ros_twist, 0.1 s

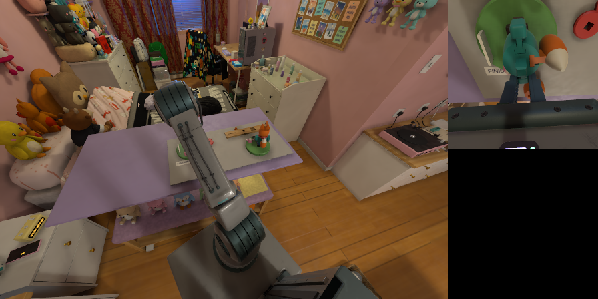R 584 -88 104, -28 7 -96, -25 -97 0, 16. Camera -12 103 680, 55 -40 -73, -59 -81 0

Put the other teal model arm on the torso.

twist: {linear: {x: 0.000, y: 0.000, z: -0.013}, angular: {x: 0.00, y: 0.00, z: 0.00}}
gripper: {position: 0.000}
